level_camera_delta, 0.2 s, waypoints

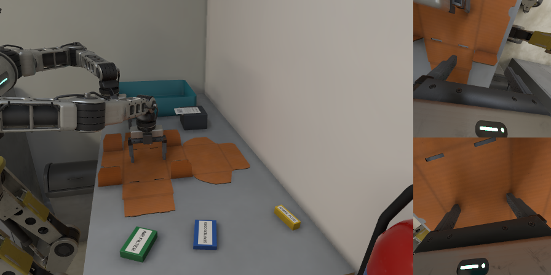R -200 548 954, 0 100 0, 97 0 24, 104. L -338 457 1024, 1 100 0, -97 1 -24, 108. Base. Camera 562, 1 43 90, 100 -3 0

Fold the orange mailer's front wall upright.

R499520500500500500501 L504501503500500500500
